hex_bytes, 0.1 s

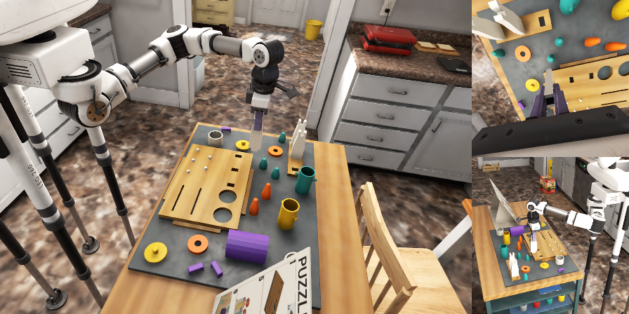R 102 496 729, 0 100 1, -17 1 -99, 14. Base. Camera 672, 4 66 75, 100 -7 0

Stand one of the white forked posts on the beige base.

7597F985A7F07FE800FF8800800800
